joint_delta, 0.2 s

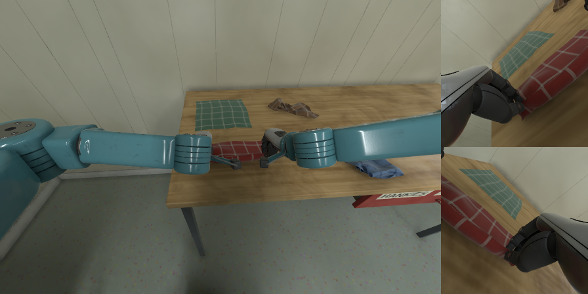R joints 120 42 -120 124 -145 65 -82, 564 -153 843, 20 1 -98, 98 6 20, 0, tips 17 44 122, 22 58 125, 5 58 125. L joints 97 23 -93 116 33 -94 97, 551 45 843, 20 1 -98, -98 -6 -20, 0, tips 18 -46 122, 22 -59 125, 5 -51 122. Torso joints 173. Base. Head 0 45. Camera 210 0 1227, 71 0 -71, 0 -100 0

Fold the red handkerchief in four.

R483510493531457522526500t503529483i498476489m500488494 L486498487525472480524500t502472484i498526488m500504498 B500500500
